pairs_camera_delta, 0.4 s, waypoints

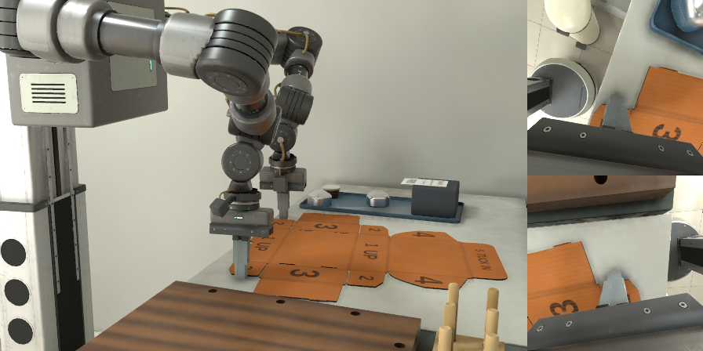R -42 180 1097, -2 100 10, -97 -4 22, 0. L 51 100 1489, 3 95 31, 97 5 -22, 0. Base. Camera 410, 0 -98 -20

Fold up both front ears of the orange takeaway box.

R: position x=+3 y=-13 z=+7 rotation rx=+0.3 ry=+0.1 rz=+0.0 | L: position x=-1 y=-8 z=-12 rotation rx=-0.4 ry=+0.0 rz=+0.3 grip=+1 | base forward=+0 left=+0 turn_left=+0.0
